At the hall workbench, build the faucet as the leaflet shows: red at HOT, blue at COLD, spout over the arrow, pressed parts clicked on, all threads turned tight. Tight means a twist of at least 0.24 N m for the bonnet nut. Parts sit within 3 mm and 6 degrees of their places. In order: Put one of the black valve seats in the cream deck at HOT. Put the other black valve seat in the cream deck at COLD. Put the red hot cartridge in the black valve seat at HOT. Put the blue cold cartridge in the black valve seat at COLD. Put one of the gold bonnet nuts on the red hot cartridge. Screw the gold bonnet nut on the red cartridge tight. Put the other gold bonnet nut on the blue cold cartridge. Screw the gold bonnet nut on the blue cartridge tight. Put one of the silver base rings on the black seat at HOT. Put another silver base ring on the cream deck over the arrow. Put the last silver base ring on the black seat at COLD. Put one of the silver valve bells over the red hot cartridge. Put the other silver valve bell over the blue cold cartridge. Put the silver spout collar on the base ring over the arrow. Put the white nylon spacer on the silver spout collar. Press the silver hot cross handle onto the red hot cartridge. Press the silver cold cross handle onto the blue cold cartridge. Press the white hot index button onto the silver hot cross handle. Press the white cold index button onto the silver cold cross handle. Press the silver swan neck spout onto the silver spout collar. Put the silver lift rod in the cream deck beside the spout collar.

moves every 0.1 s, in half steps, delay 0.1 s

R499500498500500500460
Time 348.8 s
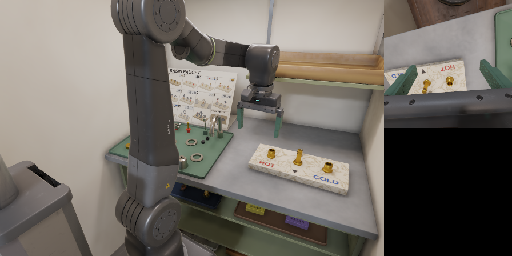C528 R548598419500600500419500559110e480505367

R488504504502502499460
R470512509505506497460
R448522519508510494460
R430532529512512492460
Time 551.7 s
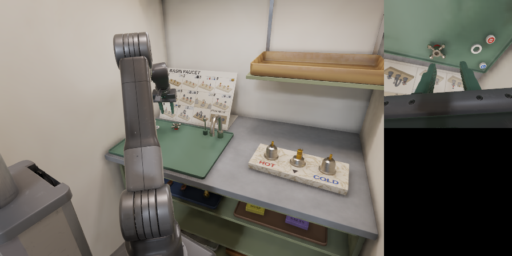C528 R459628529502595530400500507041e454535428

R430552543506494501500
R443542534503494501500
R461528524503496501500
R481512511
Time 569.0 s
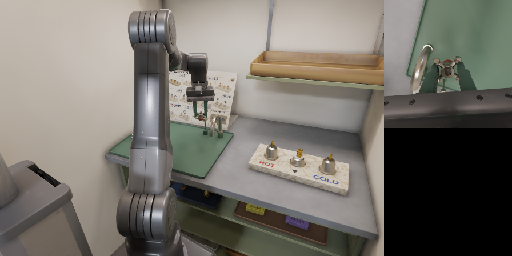C528 R507613481500600500400500497031e477515402

R584496432500490500500
R586498434499490498500
R590502440499492498500
R592506446500492500500
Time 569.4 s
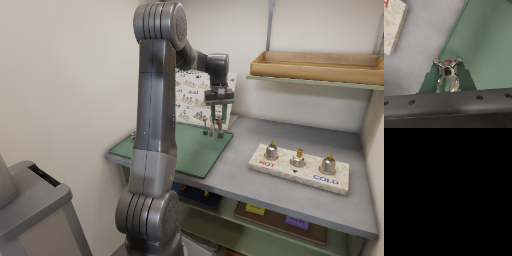C528 R526613467500600500400500490031e484513395

R595510451500490500500
R598512459501490497500
R598516466501492497500
R599520471500492500500
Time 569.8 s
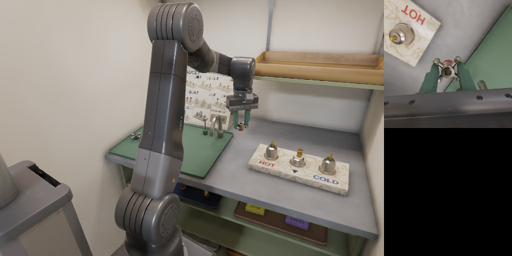C528 R547616457500600500401500483031e494515396

R599520475500492500500
R596520477499492498500
R572522482499494498500
R545522488502496499500
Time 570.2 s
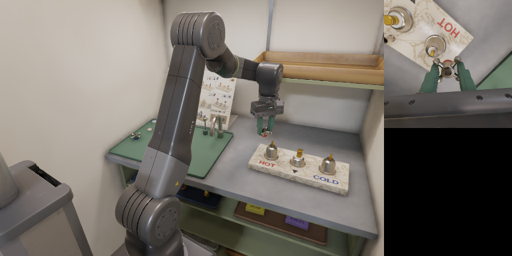C528 R569621452500600500403500477031e506521399

R518512495502498499500
R503502498
hold
hold
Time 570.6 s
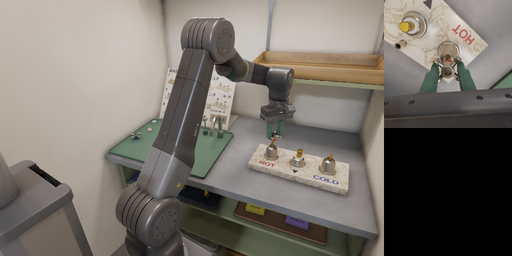C528 R573623451500600500403500476031e508522400

hold
hold
R497498499
R496498501
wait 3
R497504499
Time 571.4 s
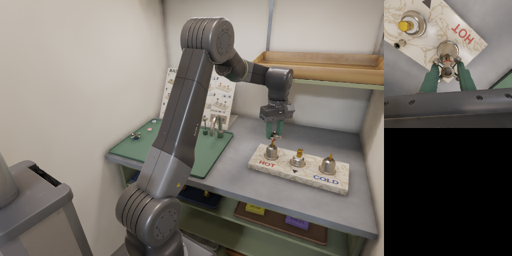C528 R572623451500600500403500476031e507522400

R497510499499500498500
R498510501
hold
R499500498
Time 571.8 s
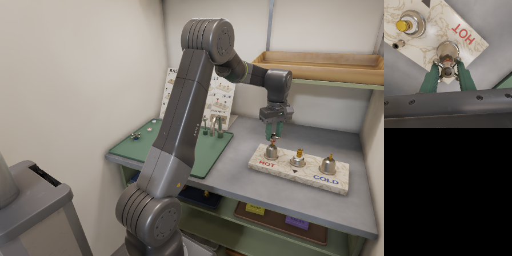C528 R572625451501600500403500476031e508523400

R498500497
hold
R501498497
hold
